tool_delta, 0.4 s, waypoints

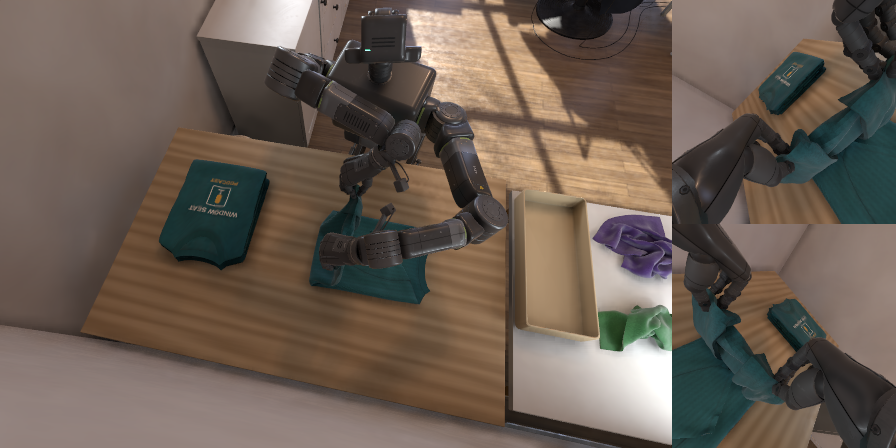R 42 828 457, 0 100 0, -99 0 -11, 1, tips 17 34 125, 22 50 126, 8 51 126, -13 47 122, -28 49 110. L -5 851 286, 0 100 0, 93 0 -37, 2, tips 14 -33 125, 21 -50 126, 7 -51 125, -13 -49 122, -27 -49 109. Base. Camera 1070, -1 92 40, 100 1 0

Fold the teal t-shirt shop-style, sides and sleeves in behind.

R503491509500500500499t503537482i497478488m497490494r500500500l500500500 L501508510500500500498t506461481i497522489m498511495r500501500l500500500 B500500500
